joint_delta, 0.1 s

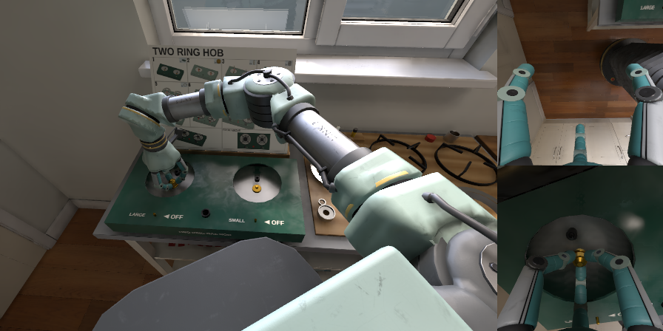R joints 89 7 -102 73 -116 94 23, 548 7 41, 0 0 -100, -96 -26 0, 17, tips 0 -17 146, 14 7 146, -14 10 146. L joints 125 64 -104 106 -117 129 -93, 419 370 286, 0 0 -100, 0 -100 0, 142, tips 0 82 147, 71 -41 147, -71 -41 147. Torso joints 307. Base. Head -25 49. Camera 97 -32 559, 59 -28 -75, -43 -90 0

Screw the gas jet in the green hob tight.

R481503534499460532836485t500512494i484494492m515487490 L499500500500500499500500 B500500500
